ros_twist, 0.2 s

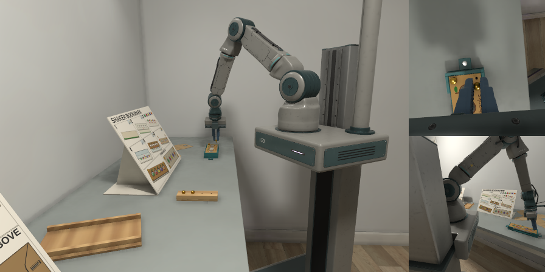R 174 -503 66, -13 -25 -96, -88 47 0, 9. Base. Camera 735 760 362, -36 -91 -20, -93 37 -3

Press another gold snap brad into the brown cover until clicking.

twist: {linear: {x: 0.000, y: 0.000, z: 0.000}, angular: {x: 0.00, y: 0.00, z: 0.00}}
gripper: {position: 0.000}
cmd_vel: {linear: {x: 0.000, y: 0.000}, angular: {z: 0.00}}
